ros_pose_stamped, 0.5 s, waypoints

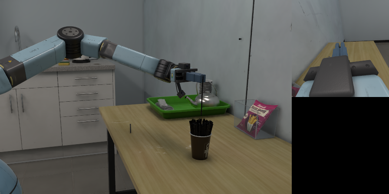R 815 475 1051, 87 -50 0, -50 -87 0, 5. Camera 1141 -512 1217, -48 85 -22, 87 49 0
pose: {position: {x: 0.8150, y: 0.4748, z: 1.0510}, orientation: {x: 0.683, y: -0.182, z: 0.683, w: 0.183}}
gripper: {position: 0.0046}

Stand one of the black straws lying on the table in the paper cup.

pose: {position: {x: 0.8169, y: 0.4762, z: 0.9650}, orientation: {x: 0.683, y: -0.182, z: 0.683, w: 0.183}}
gripper: {position: 0.0071}
